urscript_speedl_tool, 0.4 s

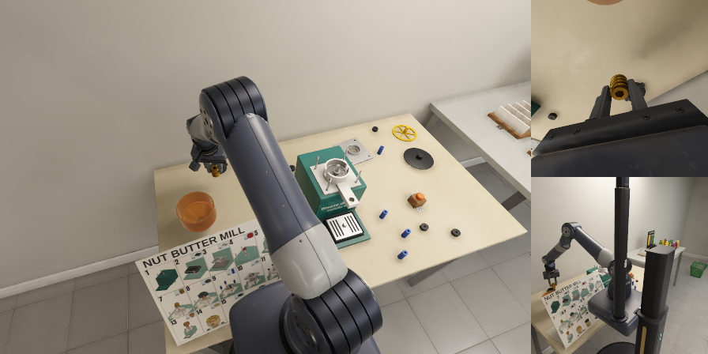R -182 735 595, 1 99 10, -100 0 7, 31. Base. Head -17 53. Camera 850, 0 80 61, 100 0 0

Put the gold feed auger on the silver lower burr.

speedl(in_tool([0.047, -0.202, -0.100, -0.01, 0.00, -0.20]), a=5)
rq_move(197)
set_base([0.000, 0.000, 0.000])
set_head([0.00, 0.00])
